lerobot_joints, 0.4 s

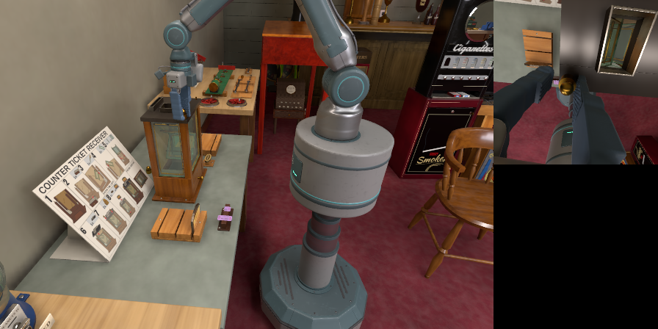R joints 1 26 103 0 51 -163, 565 -14 362, 1 0 -100, -32 -95 0, 35. Torso joints 243. Base. Camera 413 949 743, -6 -85 -52, -100 5 2
{"j1.pos": 1.4, "j2.pos": 26.1, "j3.pos": 102.9, "j4.pos": 0.0, "j5.pos": 50.5, "j6.pos": -162.8, "grip.pos": 38, "t1.pos": 243.2, "forward.pos": 0.0, "left.pos": 0.0, "turn_left.pos": 0.0}

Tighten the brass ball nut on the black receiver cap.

{"j1.pos": 1.3, "j2.pos": 26.2, "j3.pos": 102.7, "j4.pos": 0.1, "j5.pos": 50.6, "j6.pos": -162.7, "grip.pos": 0, "t1.pos": 243.1, "forward.pos": -0.1, "left.pos": -0.1, "turn_left.pos": 0.0}
